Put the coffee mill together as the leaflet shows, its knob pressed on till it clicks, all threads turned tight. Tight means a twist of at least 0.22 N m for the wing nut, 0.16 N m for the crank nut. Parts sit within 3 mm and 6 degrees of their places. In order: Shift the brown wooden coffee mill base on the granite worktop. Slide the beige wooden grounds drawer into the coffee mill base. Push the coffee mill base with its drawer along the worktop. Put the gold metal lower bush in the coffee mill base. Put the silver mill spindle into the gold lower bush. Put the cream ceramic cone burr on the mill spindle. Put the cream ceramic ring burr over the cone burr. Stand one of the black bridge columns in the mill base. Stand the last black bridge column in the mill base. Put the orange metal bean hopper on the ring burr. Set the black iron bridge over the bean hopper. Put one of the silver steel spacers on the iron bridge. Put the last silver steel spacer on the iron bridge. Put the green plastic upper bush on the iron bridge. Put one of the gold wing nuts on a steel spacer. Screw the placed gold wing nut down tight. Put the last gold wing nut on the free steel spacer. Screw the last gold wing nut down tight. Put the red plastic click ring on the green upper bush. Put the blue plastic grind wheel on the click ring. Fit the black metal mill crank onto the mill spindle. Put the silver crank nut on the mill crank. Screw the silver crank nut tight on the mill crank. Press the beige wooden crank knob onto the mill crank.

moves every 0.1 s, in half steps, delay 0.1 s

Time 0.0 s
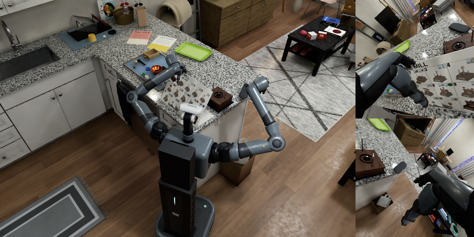C546 R620803591500600501540499592096t517487622i529606624m506607625r482607621e630810498 L496803649500600499460500408096t517513622i529394623m506393625r482393621e418807597

hold
R500498500 L500498500
R500492500e500492500 L500492500e500492500
R500482500e500482500 L500482500e500482500
R498474499e501474498 L498474499e498474499
R498468499e501466498 L498466499e498466499
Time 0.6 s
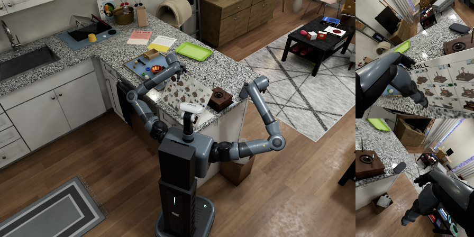C546 R620801591500600501540499592096t517487622i529606624m506607625r482607621e630808498 L497801649500600499460499408096t517513622i529394623m506393625r482393621e418805597

R500460500e500460497 L500460500e500460500
R501454498e500458503 L500454500e503458503
R501448498e499456507 L500448500e506454502
R500450500e499456507 L500450500e504456501
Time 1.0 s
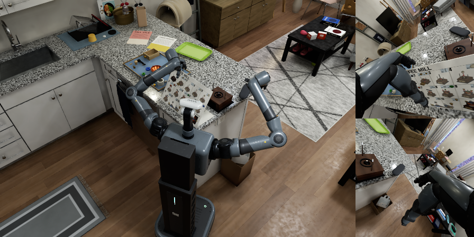C546 R620792591500600501540499592096t517487622i529606624m506607625r482607621e630799498 L496792649500600499460500408096t517513622i529394623m506393625r482393621e419797597

R499456502e500460503 L500458500e502460501
R500460500e500458500 L500460500e500460500
R500460500e501460498 L501460498e500460500
R498458499e500458500 L501458498e500458500
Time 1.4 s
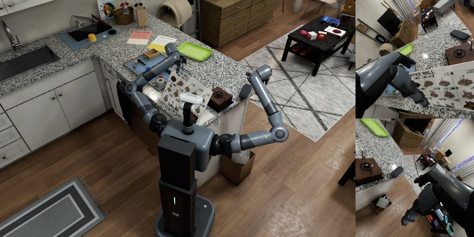C546 R620782591500600501540499592096t517487622i529606624m506607625r482607621e629790499 L496782649500600499460500408096t517513622i529394623m506393625r482393621e419787598

R498458499e500458500 L500458500e500458500
R500460500e500458497 L498460499e498460499
R500462500e500460497 L498462499e498460499
R500458500e500460500 L500460500e500460500
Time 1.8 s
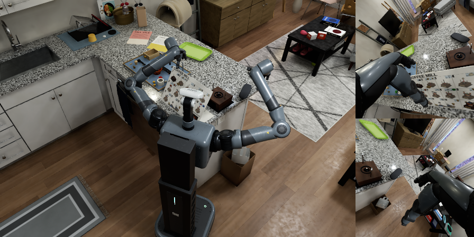C546 R620773591500600501540499592096t517487622i529606624m506607625r482607621e629781499 L497773649500600499460500408096t517513622i529394623m506393625r482393621e419778598

R500460500e500460500 L500460500e500460500
R500462500e500462500 L500462500e500460500
R500464500e500462500 L500464500e498462499
R500460500e500462500 L500460500e502462501
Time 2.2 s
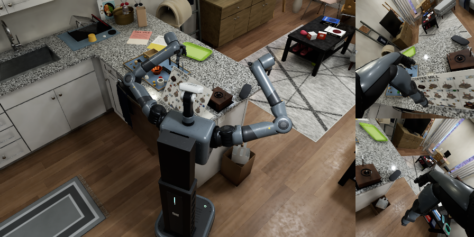C546 R620764591500600501540499592096t517487622i529606624m506607625r482607621e629772499 L496764649500600499460499408096t517513622i529394623m506393625r482393621e419769597

R500460500e500462500 L500460500e502462501
R500462500e500462500 L500462500e500462500
R500464500e501462498 L500464500e498462499
R500458500e500460500 L500458500e500460500
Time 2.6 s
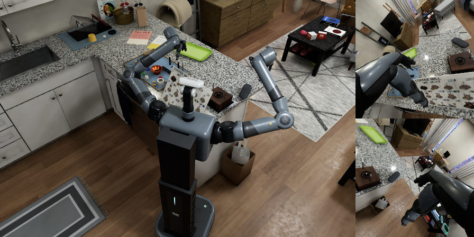C546 R620755591500600501540499592096t517487622i529606624m506607625r482607621e629763499 L497755649500600499460499408096t517513622i529394623m506393625r482393621e419761598

R498460499e500460500 L498460499e498460499
R498460499e500460500 L498460499e500460500
R500462500e501460498 L500460500e500460500
R500458500e500458500 L500458500e500458500
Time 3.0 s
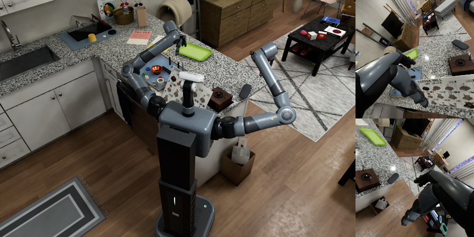C546 R620746591500600501540499592096t517487622i529606624m506607625r482607621e629754499 L496746649500600499460500408096t517513622i529394623m506393625r482393621e419752598

R500458500e500458500 L501460498e500458500
R501458498e500458500 L500458500e500458500
R501458498e501458498 L500458500e498458499
R500462500e501458496 L500464500e497458497
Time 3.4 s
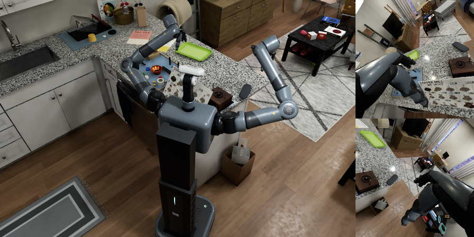C546 R620737591500600501540499592096t517487622i529606623m506607625r482607621e630745499 L497737649500600499460500408096t517513622i529394623m506393625r482393621e419742598

R500472500e501462493 L500472500e493464497
R498480499e499474494 L498480499e496476499
R498488499e500486497 L498486499e498488499
R500494500 L500494500
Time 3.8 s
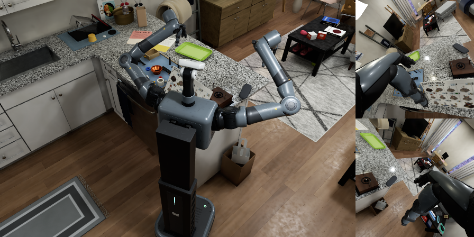C546 R620731591500600501540499592096t517487622i529606623m506607625r482607621e630737498 L496731649500600499460500408096t517513622i529394623m506393625r482393621e418735597

hold
hold
hold
hold
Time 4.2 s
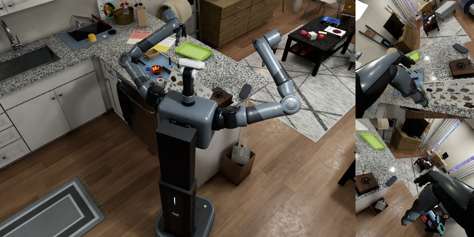C546 R620730591500600501540499592096t517487622i529606624m506607625r482607621e630737498 L497730649500600499460499408096t517513622i529394623m506393625r482393621e418734597

R491506514500494500500t500503501i500497501m500496500r500496500
R485516529500486500500t500509502i499491501m500491500r501491500
R478538544500480500500t500511501i499489501m500488500r501488500
R474560551500474500500t500511501i499488500m500488500r501489500
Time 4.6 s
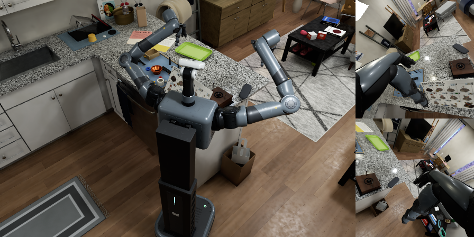C546 R617733595500600501533499594090t517493624i528599625m506601625r483600621e630738500 L496730649500600500460500408096t517513622i529394623m506393625r482393621e418734597

R467574553500472500500t500511500i499489500m500488500r501488500
R464580551502474501500t500511500i499488500m500488500r501488500
R462584547502476501500t500511500i499488500m500488500r501488500
R460586543500476500500t500511500i499489500m500488500r501488500
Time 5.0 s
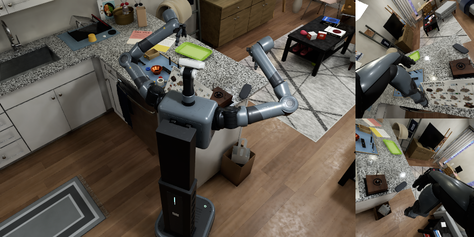C546 R610749607500600501513500599061t517507624i527584625m506585625r484585621e631745506 L497730649500600499460499408096t517513622i529394623m506393625r482393621e418734597

R459588539500476500500t500510500i499488500m500488500r501488500
R457588534502476501500t500509500i499488500m500488500r501488500
R455590530502476501500t500509500i499494500m500489500r501493500e497536513
R455590528500478500500t500510500i499494500m500495500r500494500
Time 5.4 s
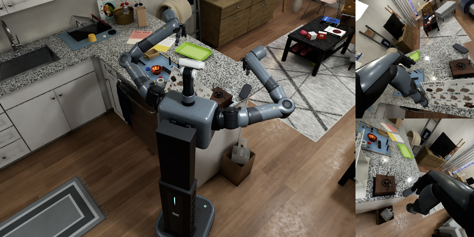C546 R601769616499600500494500600034t517519624i526569625m506570625r485570621e631754511 L496730649500600499460500408096t517513622i529394623m506393625r482393621e418734597

R453590524500478500500t500502499i500496499
R450590521503478500500t501513497i499489498m500495499
R451590517503478500500t500504500i500499500m500499500
R449592513500478500500t500508498i500497499m500498499
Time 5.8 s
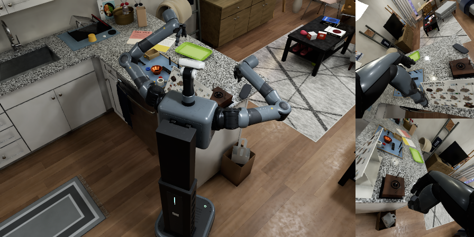C546 R590789621500600501478499597017t517529622i525561624m506564624r486566621e629762515 L497730649500600499460500408096t517513622i529394623m506393625r482393621e418734597

R448592510500478500500t499497501i500504501m500501500
R447590506502478501500t499498501
R448590501502478501500
R447590498500478500500e484538513
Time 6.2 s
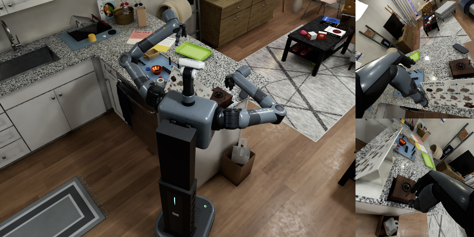C546 R578810623500600501461499592019t517529623i525564625m506564624r486566621e626773519 L497730649500600499460500408096t517513622i529394623m506393625r482393621e418734597

R447590496500478500500e483534515
R445588494500478500500
R448586491500478500500
R451584491502478501500
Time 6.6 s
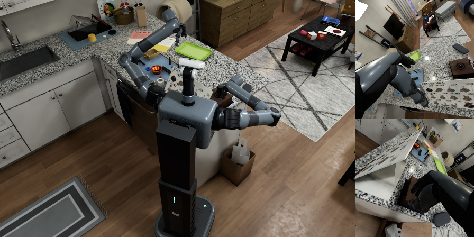C546 R566830622500600500446500584019t516529624i525565625m506565624r486566621e622781522 L497730649500600499460500408096t517513622i529394623m506393625r482393621e418734597

R459574490502480501500
R469558490500484500500
R479542494500490500500
R488526496
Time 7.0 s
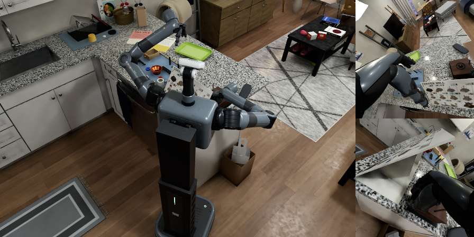C546 R558845621500600500435500576019t516529624i525565625m506565624r486566621e618788524 L496730649500600499460500408096t517513622i529394623m506393625r482393621e418734597

R496512499502498501500
hold
R501500498500500500500
hold
hold
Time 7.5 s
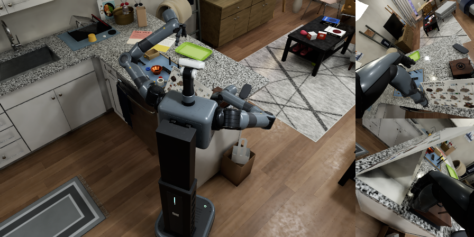C546 R557848620499600501434499575019t516529624i525565625m506565624r486566621e617790524 L497730649500600499460500408096t517513622i529394623m506393625r482393621e418734597

hold
R502512504
R505524507
R507530508
R507528508
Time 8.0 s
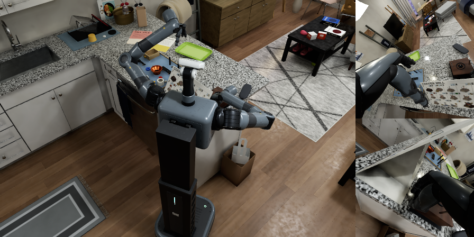C546 R558850621499600501434499575019t516529624i525565625m506565624r486566621e616791525 L496730649500600499460500408096t517513622i529394623m506393625r482393621e418734597

R506522505
R505516504
R505508504
R508502506
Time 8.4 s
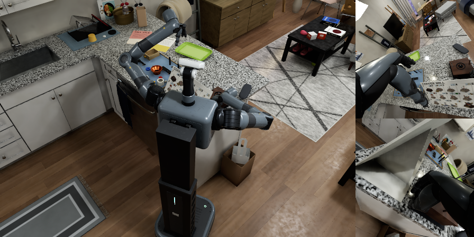C546 R559856623499600501434499575019t516529624i525565625m506565624r486566621e615793526 L497730649500600499460500408096t517513622i529394623m506393625r482393621e418734597

R512498507501498498500
R515498507500496500500
R515498507500494500500
R518500507500494500500
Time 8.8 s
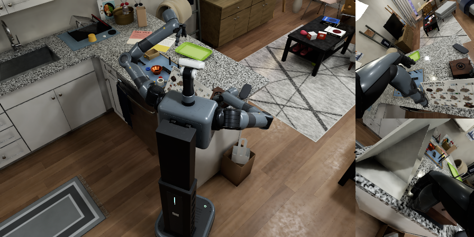C546 R561856624499600501432499574019t516529624i525565625m506565624r486566621e615792526 L496730649500600499460500408096t517513622i529394623m506393625r482393621e418734597

R524500509500494500500
R528500513501494498500
R531500515501496498500
R533500516500496500500
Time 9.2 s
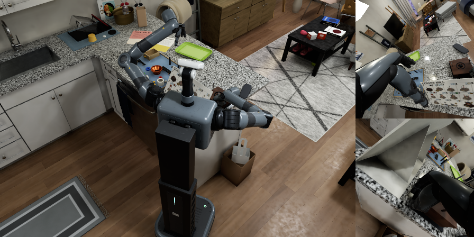C546 R563856624499600501427499569019t516529624i525565625m506565624r486565621e615791528 L495730648500600500460500408096t517513622i529394623m506393625r482393621e418734597

R531500515500496500500 L508502506
R530500517501496498500r500501500
R529500518501496498500 L502502504
R528500520500496500500
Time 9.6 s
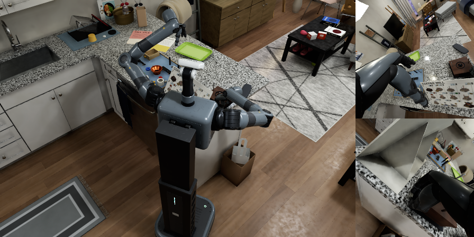C546 R567856625499600501424499565019t516529624i525565625m506565624r486564621e615790529 L496730649500600500460500408096t517513622i529394623m506393625r482393621e418734597

R531500520500496500500r500502500
R528500520501496498500r500503500
R528500520501496498500
R526500521498496499500r500504501
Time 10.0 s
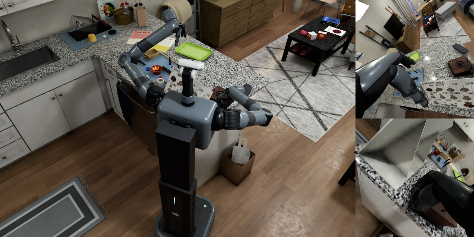C546 R571856627499600501421499561019t516529624i525565625m506565624r486563620e614789530 L496730648500600500460500408096t517513622i529394623m506393625r482393621e418734597

R526500521498496499500r500505501
R526500521501496498500
R528500523501496498500
R527500524500498500500r500505501
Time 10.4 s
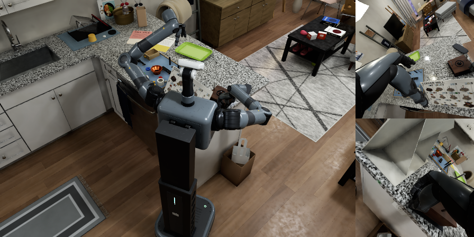C546 R574856628500600501417499556019t516529624i525565625m506565624r486564620e613788532 L496730648500600500460500408096t517513622i529394623m506393625r482393621e418734597

R524500522500498500500
R519500521501498498500r500506502
hold
hold
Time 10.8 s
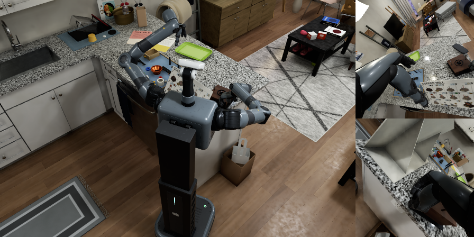C546 R577856630500600501415499553019t516529624i525565625m506565624r486564620e612788534 L496730648500600500460500408096t517513622i529394623m506393625r482393621e418734597

Rr500506501
hold
hold
R510500513500500500500
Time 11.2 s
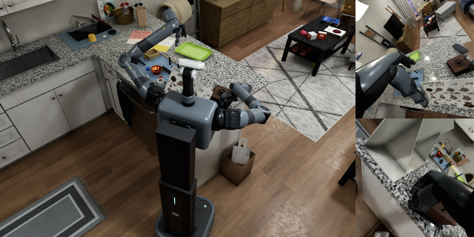C546 R577856630500600501415499553019t516529624i525565625m506565624r486564621e612788534 L496730648500600500460500408096t517513622i529394623m506393625r482393621e418734597

R515500517500498500500r499506502
R518500519500496500500
R518500522500496500500
R520500524500496500500
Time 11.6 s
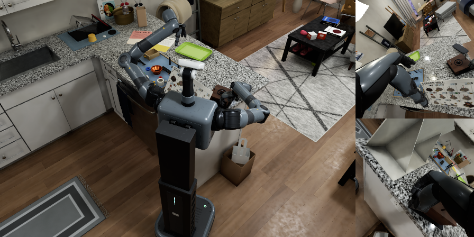C546 R579856631499600501413499550019t516529624i525565625m506565624r486565621e611788536 L496730648500600500460500408096t517513622i529394623m506393625r482393621e418734597

R522502523501496498500
R521502525501496498500
R520500524498496499500
R521500525498496499500
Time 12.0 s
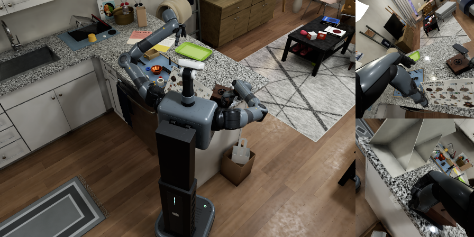C546 R581856633499600501411499545019t516529624i525565625m506565624r486565621e609787539 L496729648500600500460500408096t517513622i529394623m506393625r482393621e418734597

R521502525500496500500r500505500 L504504511
R521502525500496500500
R518502525501496498500
R517500524501496498500
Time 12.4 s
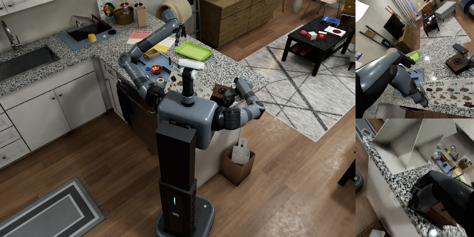C546 R585856635499600501408499540019t516529624i525565625m506565624r486566621e606786543 L496730648500600500460500408096t517513622i529394623m506393625r482393621e418734597

R517500524500496500500
R515500523500498500500
R511500519500498500500
R504498508r500504501
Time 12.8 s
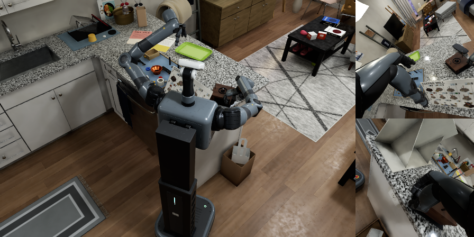C546 R587856637499600501407499536019t516529624i525565625m506565624r486566621e602785547 L496730648500600500460500408096t517513622i529394623m506393625r482393621e418734597

R498494499
R492480488r500503501e534492474
R489462478
R492438475r500498500
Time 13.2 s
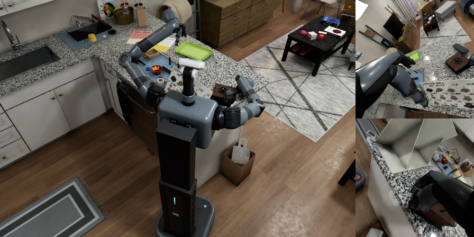C546 R586853636499600501406499535019t516529624i525565625m506565624r485570622e606784545 L496730650500600499460499408096t517513622i529394623m506393625r482393621e418734597

R495418481r500496499
R496406489
R497402495
R497400497498500499500r500499500e521456494
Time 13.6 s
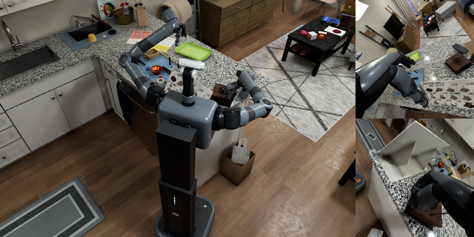C546 R585834632499600501407499536019t516529624i525565625m506565624r486566621e614779538 L496730649500600500460500408096t517513622i529394623m506393625r482393621e418734597

R497400497e518450497
R499400494
R499398494
R498398493
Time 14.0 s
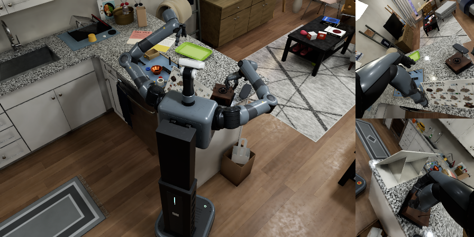C546 R585812631500600501407500536019t516529624i525565625m506565624r486565621e618769537 L496730649500600499460499408096t517513622i529394623m506393625r482393621e418734597

R497400495
R498406496
R498416496
R498430496e499468504
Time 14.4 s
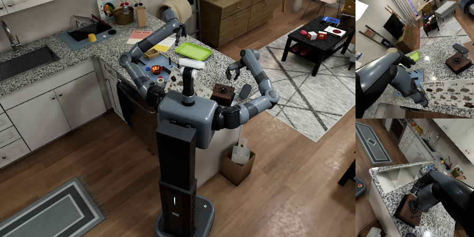C546 R584790629500600501407500536019t516529624i525565625m506565624r486565621e619761537 L496730649500600499460500408096t517513622i529394623m506393625r482393621e418734597

R500446497e498470506
R501470498
R500492500
hold
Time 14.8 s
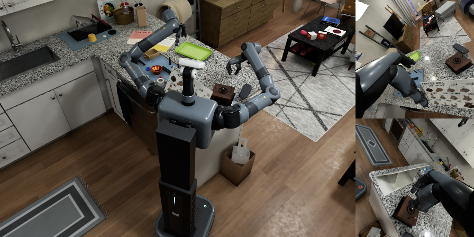C546 R584781629500600501407500536019t516529624i525565625m506565624r486565621e619755538 L496730649500600499460500408096t517513622i529394623m506393625r482393621e418734597

hold
hold
B500500504
B500500510
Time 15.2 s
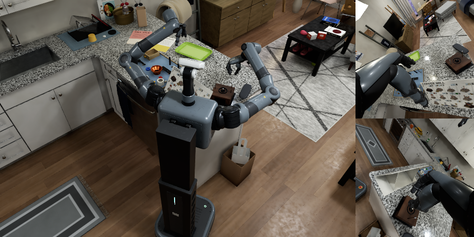C546 R584781629500600501407500535019t516529624i525565625m506565624r486565621e619756538 L496730649500600499460499408096t517513622i529394623m506393625r482393621e418734597

B500500519
B500500527
L494500501 B500500534
B500500540
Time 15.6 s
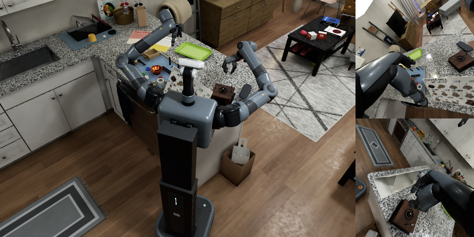C546 R576781634500600501404500530019t516529624i525565625m506565624r486565621e617756544 L487730649500600499466499406096t517513622i529394623m506393625r482393621e413734593

L496500499 B500500546
R497498500 B500500551
B500500556
L498500499 B500500562
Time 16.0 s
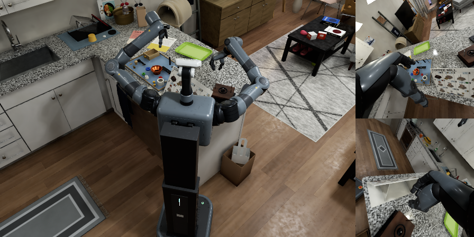C546 R555781644500600501401500515019t516529624i525565625m506565624r486565621e609756560 L465730645500600499480500402096t517513622i529394623m506393625r482393621e401734580

R498500499 B500500568
R496500499 B500500572
B500500575
B500500578
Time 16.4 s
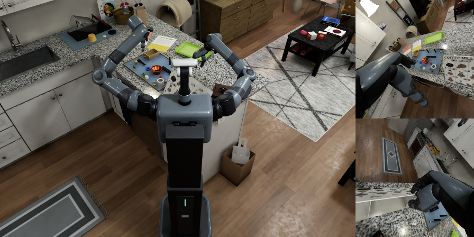C546 R523781652500600500400500494019t516529624i525565625m506565624r486565621e594756581 L435730635500600499501499400096t517513622i529394623m506393625r482393621e386734558

B500500580
L500498497 B500500581
B500500583
B500500583
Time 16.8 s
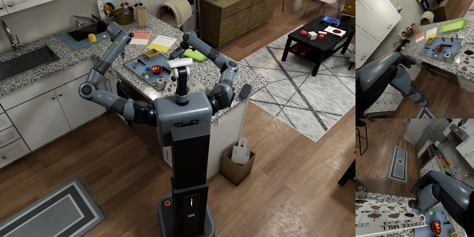C546 R484781653500600500405500470019t516529624i525565625m506565624r486565621e571756601 L403730614500600500525499403096t517513622i529394623m506393625r482393621e375734529

B500500583
B500500581
B500500580
B500500577
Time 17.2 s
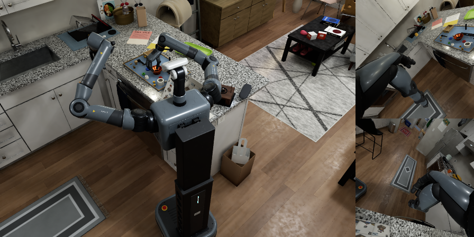C546 R446781644500600500415500447019t516529624i525565625m506565624r486565621e543756616 L377730586501600500549499413096t517513622i529394623m506393625r482393621e372734496

B500500575
B500500570
B500500566
B500500561
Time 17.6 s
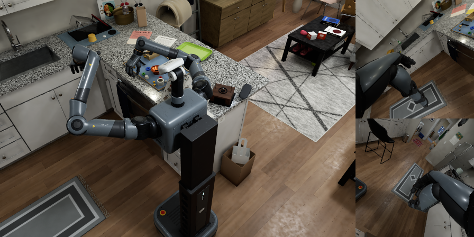C546 R415781628500600500429500430019t516529624i525565625m506565624r486565621e515756622 L361730557501600500567500426096t517513622i529394623m506393625r482393621e375734467

B500500556
B500500550
R503500503 L503500503 B500500543
B500500537
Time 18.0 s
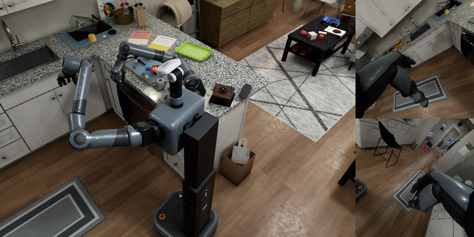C546 R394781612500600500442500419019t516529624i525565625m506565624r486565621e493756623 L353730532501600500578500438096t517513622i529394623m506393625r482393621e383734446

R503500503 B500500530
B500500523
B500500516
R503500503 L502498504 B500500509
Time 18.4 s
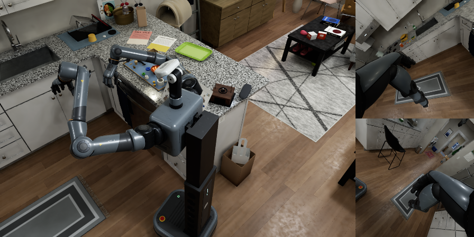C546 R385781602499600500449500414019t516529624i525565625m506565624r486565621e481756622 L351730520501600500583500445096t517513622i529394623m506393625r482393621e388734435

B501500502
B504500497
R500500503 L500500503 B510500495
B516500493
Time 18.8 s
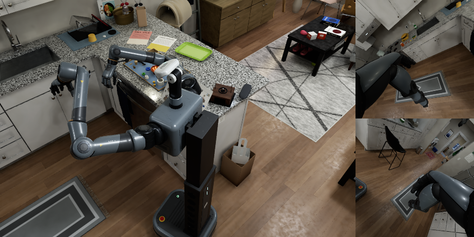C546 R384781602499600500450500414019t516529624i525565625m506565624r486565621e479756622 L350730520500600500584500445096t517513622i529394623m506393625r482393621e389734434

B521500491
B526500488
B531500486
B536499484
